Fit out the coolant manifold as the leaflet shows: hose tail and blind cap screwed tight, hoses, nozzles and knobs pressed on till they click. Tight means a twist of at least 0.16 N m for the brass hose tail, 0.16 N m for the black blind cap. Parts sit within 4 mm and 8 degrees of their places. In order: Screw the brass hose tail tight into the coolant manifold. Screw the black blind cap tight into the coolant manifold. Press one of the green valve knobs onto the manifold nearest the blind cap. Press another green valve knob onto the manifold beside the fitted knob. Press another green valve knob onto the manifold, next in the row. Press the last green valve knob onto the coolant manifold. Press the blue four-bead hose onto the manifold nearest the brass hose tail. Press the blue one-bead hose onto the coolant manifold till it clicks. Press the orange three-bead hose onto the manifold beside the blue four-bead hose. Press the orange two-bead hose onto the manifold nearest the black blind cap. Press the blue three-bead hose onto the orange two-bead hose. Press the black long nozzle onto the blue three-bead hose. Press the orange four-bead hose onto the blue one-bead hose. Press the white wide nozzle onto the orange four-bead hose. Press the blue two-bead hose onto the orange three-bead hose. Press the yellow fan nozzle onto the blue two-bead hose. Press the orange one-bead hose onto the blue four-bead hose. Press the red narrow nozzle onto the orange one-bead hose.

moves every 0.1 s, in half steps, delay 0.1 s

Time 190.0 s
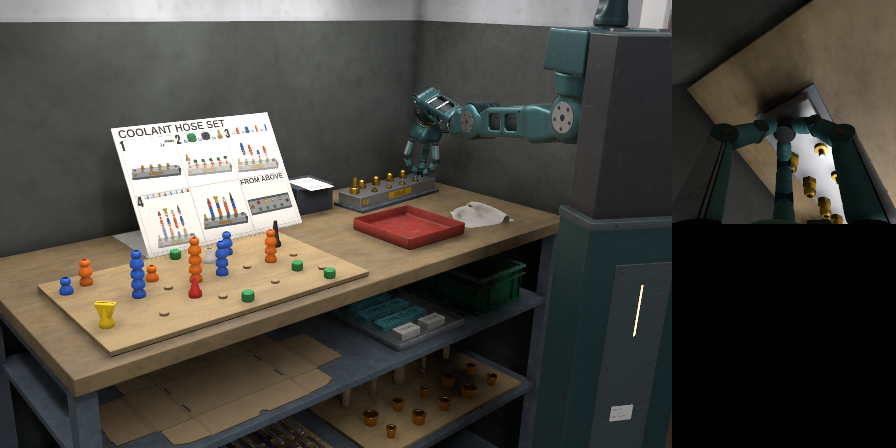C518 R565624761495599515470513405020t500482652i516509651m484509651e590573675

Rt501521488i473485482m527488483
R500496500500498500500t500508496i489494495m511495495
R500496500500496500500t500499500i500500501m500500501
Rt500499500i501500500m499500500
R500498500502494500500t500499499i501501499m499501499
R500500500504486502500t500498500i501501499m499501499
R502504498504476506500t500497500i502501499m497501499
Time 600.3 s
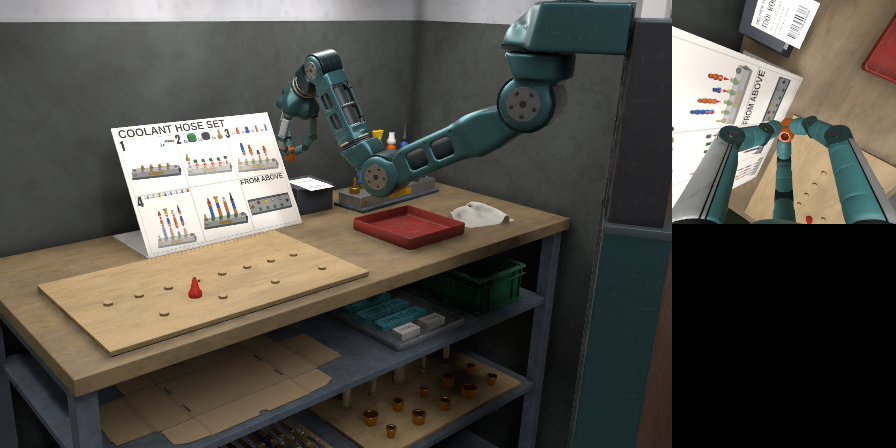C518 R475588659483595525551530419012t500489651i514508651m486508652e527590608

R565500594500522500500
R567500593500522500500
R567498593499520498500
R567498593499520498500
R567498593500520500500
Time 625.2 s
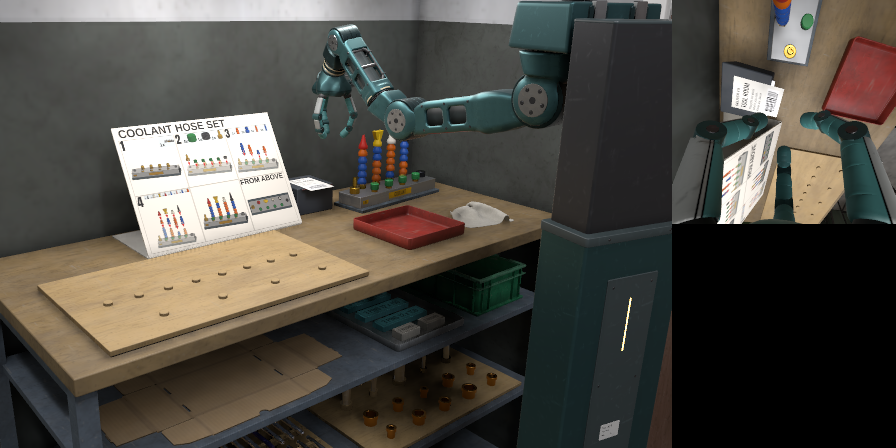C518 R497584692500600500540500408045t500469652i527515653m473516652e541566639

hold
hold
hold
hold
hold
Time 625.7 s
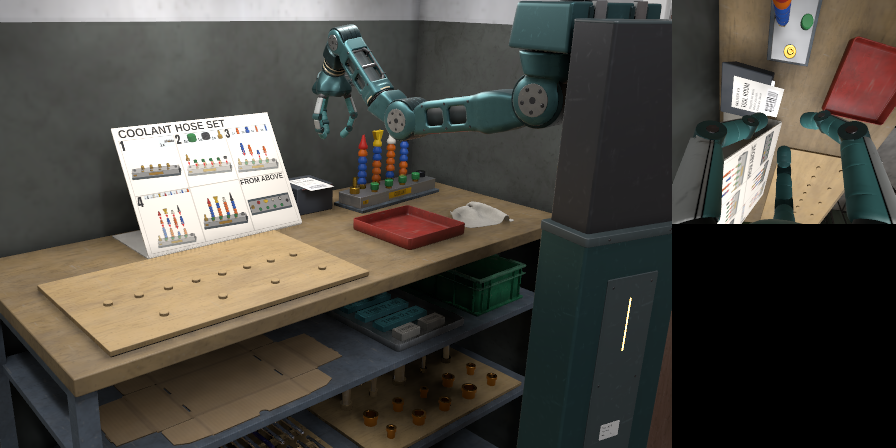C518 R497584692500600500540500408045t500469652i527515653m473516652e541566639

done
